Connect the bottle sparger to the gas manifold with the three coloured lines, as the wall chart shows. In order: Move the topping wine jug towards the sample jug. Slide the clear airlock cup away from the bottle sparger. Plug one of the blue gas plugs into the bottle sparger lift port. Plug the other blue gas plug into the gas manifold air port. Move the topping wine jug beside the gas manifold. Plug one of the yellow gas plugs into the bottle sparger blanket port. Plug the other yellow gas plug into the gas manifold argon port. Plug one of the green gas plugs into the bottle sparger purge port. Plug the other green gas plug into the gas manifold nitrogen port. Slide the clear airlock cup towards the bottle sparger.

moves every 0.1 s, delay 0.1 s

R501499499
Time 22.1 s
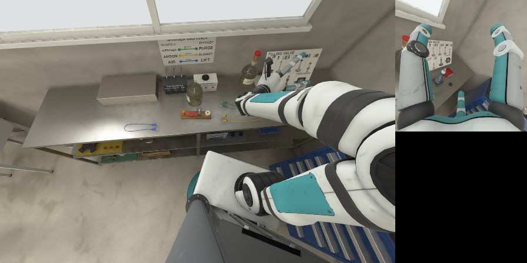C566 R594603365574507567560539430158t500410647i585472647m553573647r447573647l415472647e557524254

B501504505
B502514517
B504527533
B505540548
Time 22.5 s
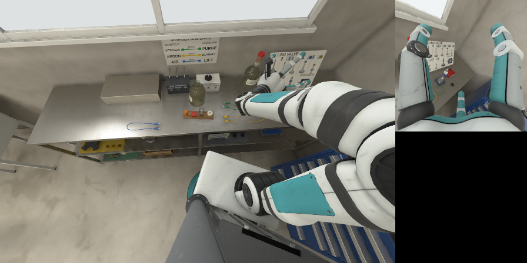C566 R593603365574507567560539430158t500410647i585472647m553573647r447573647l415472647e557525254

B506550559
B507556567
B507558570
B506557569
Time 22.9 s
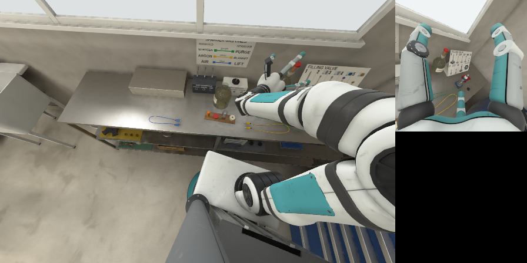C566 R594603365574507567560538430158t500410647i585472647m553573647r447573647l415472647e560524252

B505552563
B505543553
B504532539
B503518523
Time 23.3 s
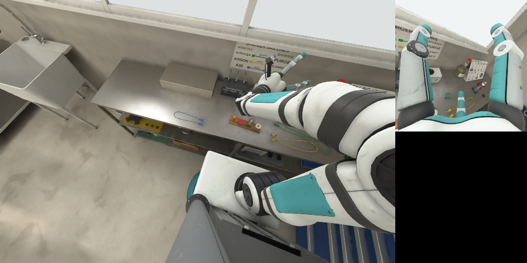C566 R594603364574507567560538429158t500410647i585472647m553573647r447573647l415472647e560524252

hold
hold
hold
hold
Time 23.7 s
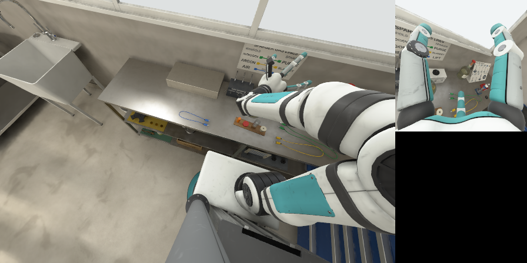C566 R595603364574507567559539430158t500410647i585472647m553573647r447573647l415472647e557524254

hold
R499500500
hold
hold
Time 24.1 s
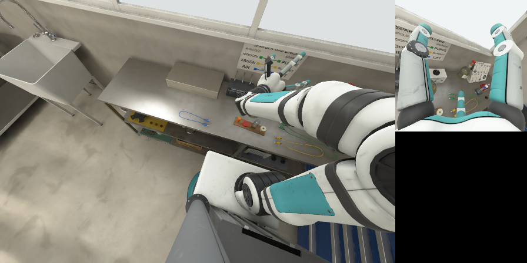C566 R594603365574507567560538430158t500410647i585472647m553573647r447573647l415472647e557524254

R508508493507505513500t500501500i499500500m499499500r501499500l501500500
R514517487515511525500t500504500i496501500m497496500r503496500l504501500
R515521484519514531500t500508500i493502500m496494500r504494500l507502500
R514523483520516531500t500510500i491503500m495492500r505492500l509503500
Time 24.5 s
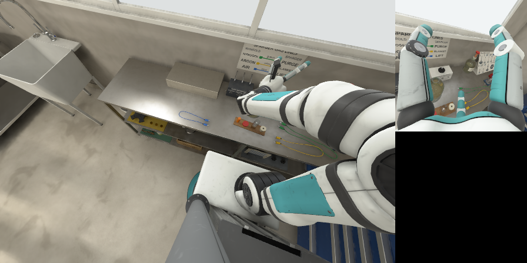C566 R597608361578516561541560431157t500413647i583473647m551570647r449570647l417473647e557524254

R511523483521517531500t500510500i490503500m494492500r506492500l510503500
R509523484521518530500t500508500i490504500m494492500r506492500l510504500
R506523485521519529500t500506500i490504500m494491500r506492500l510504500
R504523485521520528500t500505500i490504500m494491500r506491500l510504500
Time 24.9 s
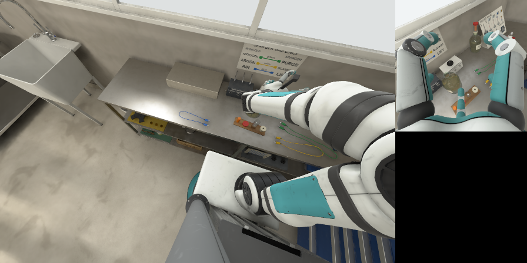C566 R602619354580536549491586450133t500425647i570477647m544560647r456560647l430477647e558524252

R502523486521521527500t500506500i490503500m494491500r506491500l510503500
R500522487521522526500t500507500i490503500m493491500r506491500l510503500
R498521488521523526500t500508500i489503500m493491500r507491500l511503500
R497521488521524525500t500508500i489503500m493491500r507491500l511503500
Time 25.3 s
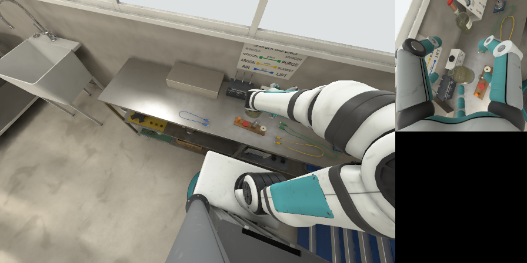C566 R602629349575554538446583488111t500433647i559481647m536549647r463550647l441481647e558524252

R495521490520525524500t500508500i489503500m493491500r507491500l511503500
R494520491520526524500t500508500i489504500m493491500r507491500l511504500
R493519492520527523500t500508500i489504500m493491500r507491500l511504500
R492518493519528522500t500509500i489504500m493490500r507490500l511504500
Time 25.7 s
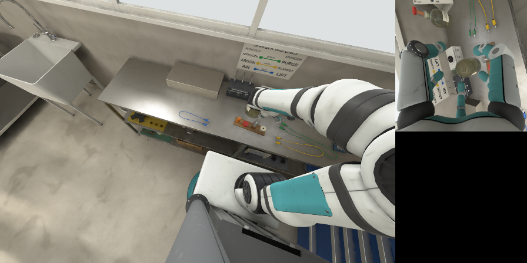C566 R599639344565570530424555535086t500443647i546485647m528539647r472539647l454485647e558524252

R490517495518529521500t500510500i489504500m493490500r507490500l511504500
R490516496518529521500t500511500i489504500m493490500r507490500l511504500
R490516497518530521500t500511499i488504499m493490499r507490499l512504499
R490515498517531520500t500511499i488504499m493491499r507490499l512504499
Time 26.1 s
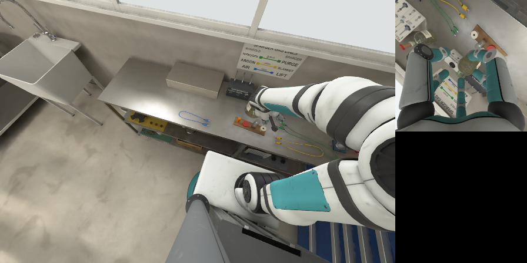C566 R594647342553581525437517576060t500455647i533490647m520528647r480528647l467490647e558524254

R490514500516531519500t500511500i494502500m496495500r504495500l506502500
R490513500516531519500t500511500i495501500m497496500r503496500l505501500
R490512501515532519500t500511500
R491511502514533519500t500504498i492502497m495493497r505493497l508502497
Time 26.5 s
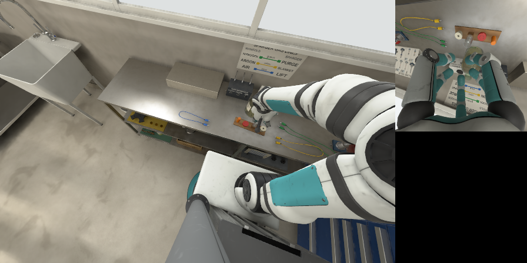C566 R589653342539589524479484596039t500469647i524492647m515520647r485521647l476492647e558524256

R492510504514533518500t500516491i475508485m485479485r516479485l525508485
R492510504513534518500t500502500i501500500m501501500r500501500l499500500
R492510504513534518500t500499503
R494509505512534517500t500495505
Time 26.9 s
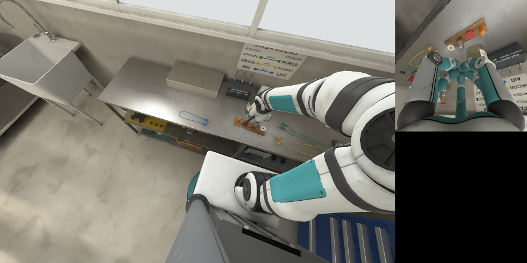C566 R584658344526593525534467588018t500479643i513495642m509512642r492512642l487495642e559525260

R495508506511535517500t500506497i491503495m494492495r505492495l509503495
R496508507511535517500t500519488i473509482m483477482r516477482l527509482
R498507509511535516500t500499501i503499502m502503502r498503502l497499502
R499506513512532516500t500493505
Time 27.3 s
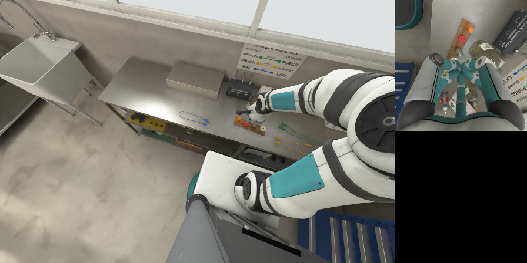C566 R582662348517594529580470552006t500486640i507496638m506507639r494508639l493496638e560525263

R502499527518520512500r492511507
R506493541524507506500
R507487547527500503500
R508484545528501503500
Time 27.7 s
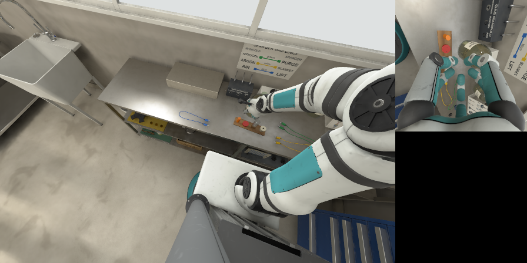C566 R582661362512585551594474523031t500476647i522493647m514519647r486519647l478493647e562526268

R511489530523511509500
R516498514515523516500
R519505504511529522500
R520507501510531523500
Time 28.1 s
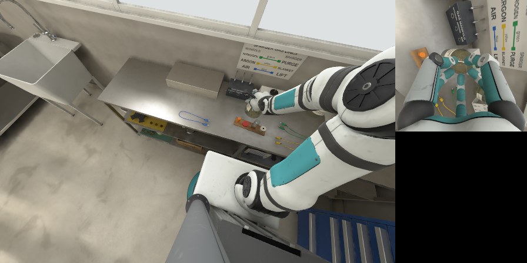C566 R587657374513570570599488494032t500476647i522493647m514519647r486519647l478493647e564528275

R522509498509531522500
R521509497509529520500
R514506497506519513500
hold
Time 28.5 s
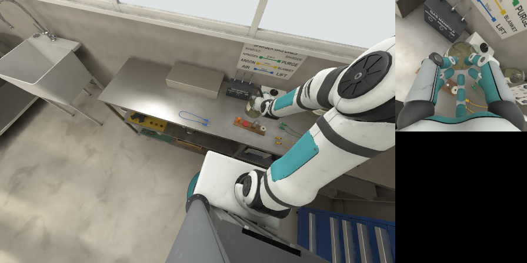C566 R596661374522567571586521453032t500476647i522493647m514520647r486519647l478493647e567531281

hold
R500498498500500500500
hold
hold
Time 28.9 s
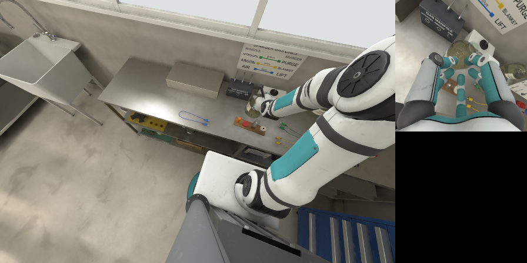C566 R597661374523567571584523451032t500476647i522493647m514520647r486519647l478493647e568531282

hold
hold
hold
R501498498
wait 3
R499493494499502496500t500497500i503499500m501502500r498502500l497499500
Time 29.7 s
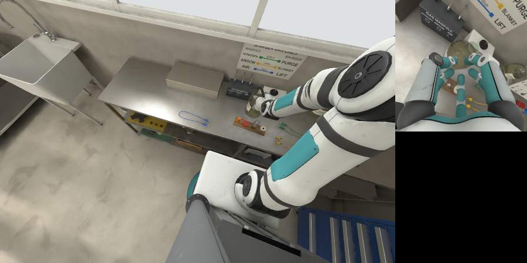C566 R597661374523567571584523451032t500476647i522493647m514520647r486519647l478493647e568531281

R497486489497505492500t500494500i506498500m503505500r496505500l494498500
R496485490495506492500t500491500i509497500m505507500r495508500l491497500
R499489496494506492500t500489500i511497500m507509500r494509500l489497500
R502492500494506492500t500489500i511496500m507510500r493510500l489496500
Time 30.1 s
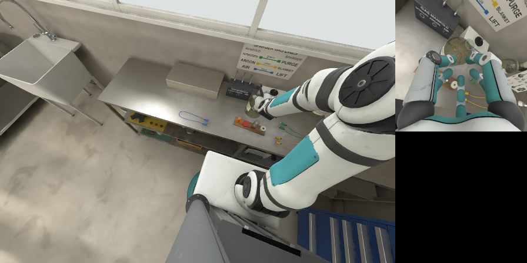C566 R596657371532567567583514446042t500471647i527491647m517523647r483523647l473491647e564529276

R503494502494506493500t500491500i510497500m506508500r494508500l490497500
R505495505492506494500i506498500
R506496508491506494500
R507497510490506495500
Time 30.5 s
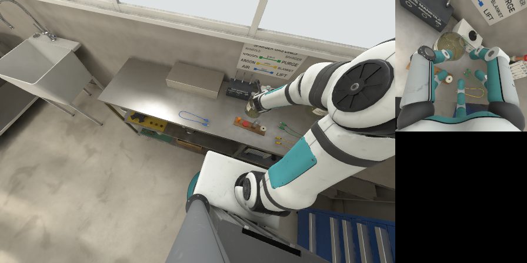C566 R597654372545569557579500438066t500459647i539487647m524533647r476533647l461487647e561529277

R509498514489507496500
R511499518487508496500
R513501522485508498500
R514504525483508501500
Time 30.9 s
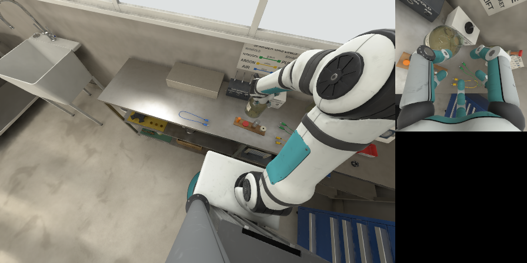C566 R601654378555573540572484432068t500458647i540487647m524534647r475534647l460487647e561532285

R516506526483507504500
R516507525484507507500
R516508523485506510500
R515509520487505512500
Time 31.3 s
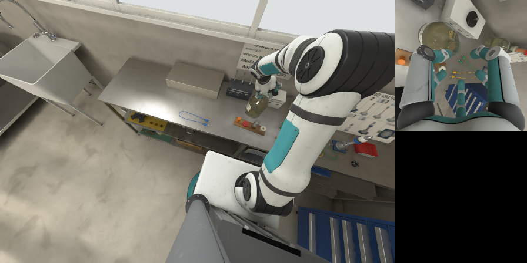C566 R607657389554583515565469430068t500458647i540487647m524534647r475534647l460487647e564541300

R513511515490505513500
R511511510493504514500
R507507505496502510500
hold
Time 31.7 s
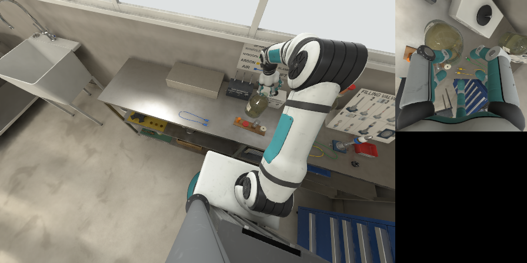C566 R611662395538592496566470431068t500458647i540487647m524534647r475534647l460487647e570551312

hold
hold
R496490499
R490482499500501500500
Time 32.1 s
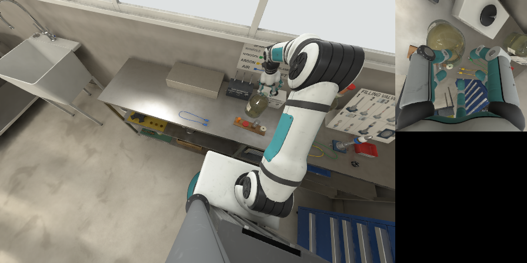C566 R612662396535593495566471431068t500458647i540487647m524534647r475534647l460487647e571553313

R479483497500502500500
R469491496500503500500
R467501497500503500500
R471509498500502500500
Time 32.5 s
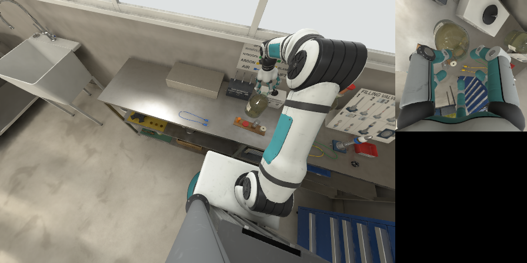C566 R603657396535593494565471429068t500458647i540487647m524534647r475534647l460487647e567550310

R479513497500502500500
R486513497
R494508498
hold
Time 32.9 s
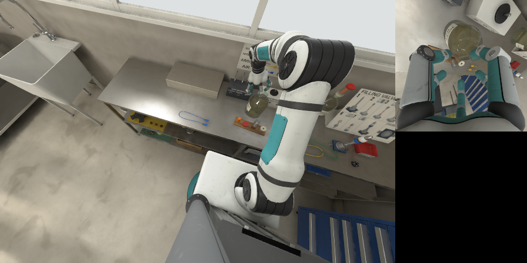C566 R594662395535593493562471427068t500458647i540487647m524534647r475534647l460487647e564550312

hold
hold
R491487499500501500500
R481478499500502500500
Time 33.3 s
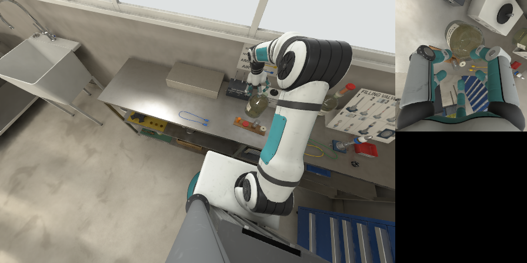C566 R593663395535593493562471427068t500458647i540487647m524534647r475534647l460487647e563551312

R468485499500503500500
R460500499500503500500
R465512499500502500500
R477516499500502501500
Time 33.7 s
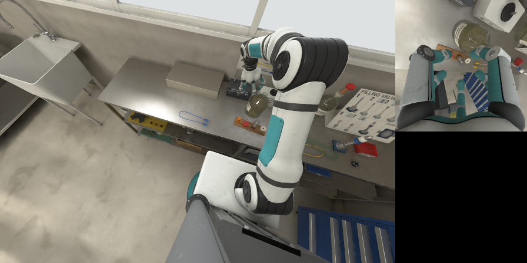C566 R581658395535593492560471425068t500458647i540487647m524534647r475534647l460487647e558549311

R490511498
R497503498
hold
hold
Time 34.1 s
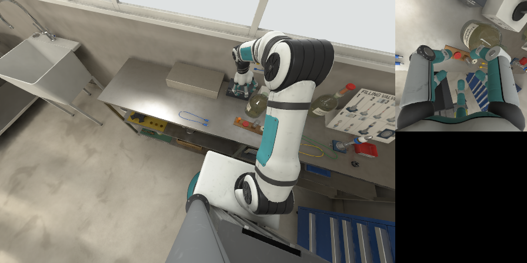C566 R574663394534593491558471424068t500458647i540487647m524534647r475534647l460487647e556551312

R494501499
R486503500
R476505501
R470507501
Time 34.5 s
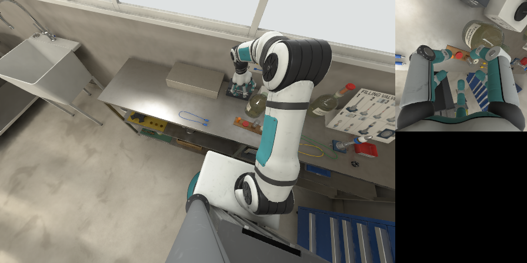C566 R571663395534594491559471424068t500458647i540487647m524534647r475534647l460487647e554551313

R468509500
R471510500
R479514500
R489519500
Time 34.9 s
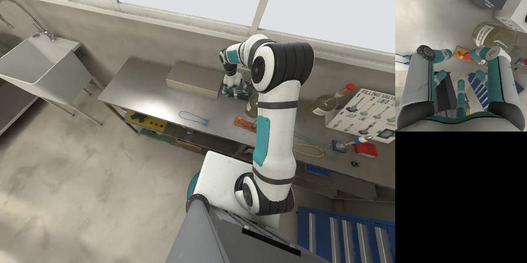C566 R558667395535593491559471424068t500458647i540487647m524534647r475534647l460487647e549554315

R496519499
R499514499
R500507498
hold
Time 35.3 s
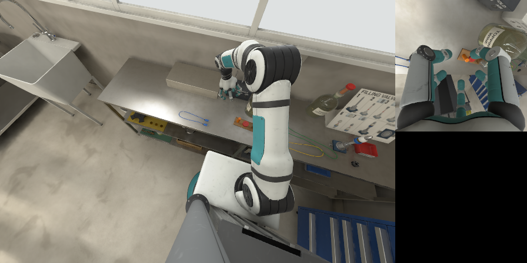C566 R555675395534593491558471424068t500458647i540487647m524534647r475534647l460487647e547558318

hold
Rt500502500i498501500m499498500r501498500l502501500
Rt500506500i495502500m497495500r503496500l505502500
Rt500509500i492503500m495493500r505493500l508503500
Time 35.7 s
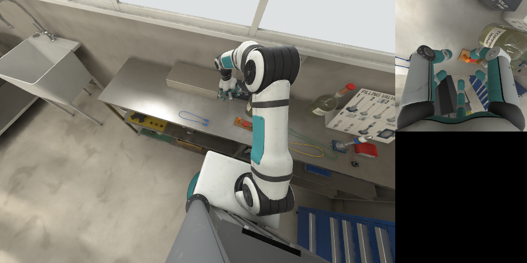C566 R555676395534594491559471424066t500459647i539487647m524533647r476533647l461487647e547558318

Rt500511500i490503500m494491500r506491500l510503500
Rt500511500i489503500m493491500r507490500l511503500
Rt500511500i488504500m493490500r507490500l512504500
Rt500506500i495502500m496495500r504496500l508502500
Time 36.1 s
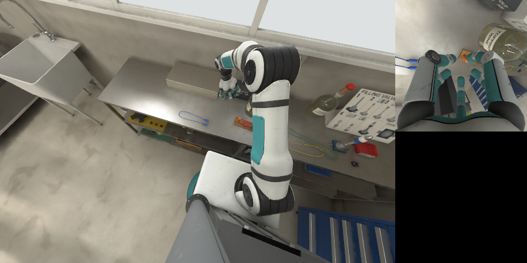C566 R555676395534594491559471424042t500472647i528491647m517523647r483523647l471491647e547558318

Rt500505500i494502500m496495500r504496500l505502500
Rt500504499i495501498m497496498r503496498l504501498
Rt500511494i484505492m491487492r509487492l514505492
Rt500501499i498500499m499499499r501499499l501500499
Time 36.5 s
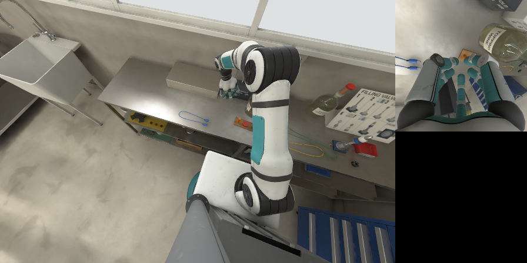C566 R555676395534594491559471424026t500479646i520493646m512517646r487518646l479493646e547558318

Rt500498501i502499502m501502502r499501502l499500502
Rt500495503i506498504l495498504
Rr498502502
hold
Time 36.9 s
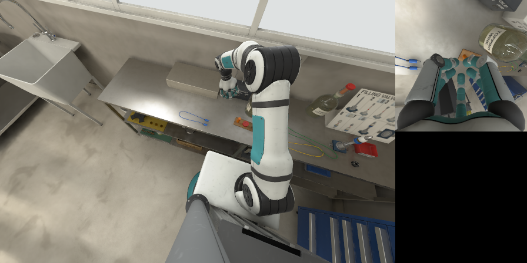C566 R555676395534594491559471424025t500479646i519493646m512516647r488517647l480493646e547558318

R501497499t500498500i502500500m502502500r499502500l498500500
R504486499500501500500t500494500i506499500m504505500r497505500l495499500
R509473499500503500500t500491500i509497500m505507500r495507500l492497500
R522467499500505500500t500490500i511496500m506509500r494509500l490496500
R535468499500505500500t500489500i511496500m507509500r493509500l489496500
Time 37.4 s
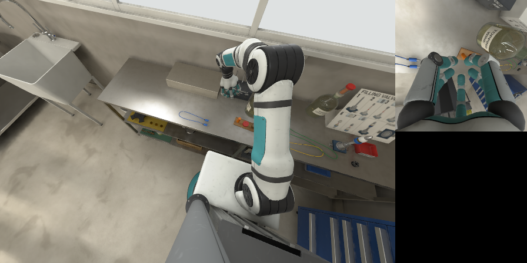C566 R557670395534593490557471423035t500474646i524493646m515520646r485520646l476492646e548556316

R546475500500505500500t500489500i511496500m507510500r493510500l488496500
R550482499500505500500t500490500i510497500m506508500r494508500l490497500
R552488499500505500500t500494500m504506500
R553492498500505499500
